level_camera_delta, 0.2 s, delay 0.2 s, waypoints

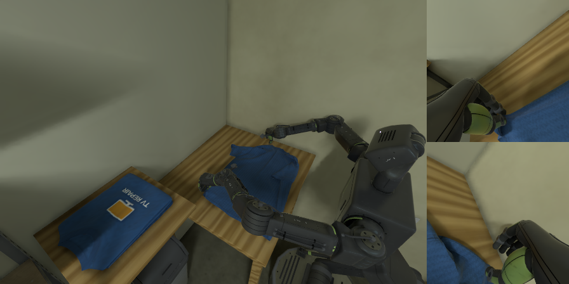R 365 856 1143, 9 96 27, -14 -25 96, 32, tips 16 23 124, 21 70 125, 4 71 126, -13 71 121, -27 73 109. L -58 873 746, -17 98 11, 81 20 -55, 0, tips 15 -39 125, 21 -52 126, 2 -49 126, -13 -47 121, -28 -49 109. Base. Camera 1745, -1 60 80, 100 2 0

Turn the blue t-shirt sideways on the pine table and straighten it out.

R443502503498471504500t500500500i500500500m500500500r500499500l500500500 L499499500500500501500t504467483i499520491m503509495r500500500l500499500 B500500500
